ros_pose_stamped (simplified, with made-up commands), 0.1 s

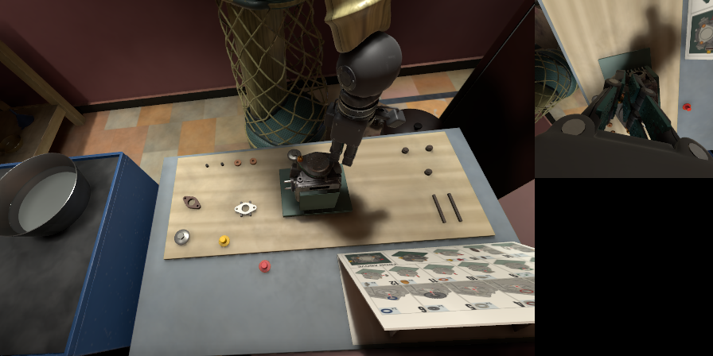R 662 -528 184, 0 0 -100, 27 -96 0, 9. Camera 785 -843 670, -39 29 -87, 74 67 -10
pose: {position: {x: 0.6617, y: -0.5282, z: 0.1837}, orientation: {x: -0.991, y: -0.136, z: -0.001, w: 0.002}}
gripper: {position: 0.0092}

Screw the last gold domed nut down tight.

pose: {position: {x: 0.6620, y: -0.5288, z: 0.1842}, orientation: {x: -0.991, y: -0.136, z: 0.001, w: -0.001}}
gripper: {position: 0.0242}
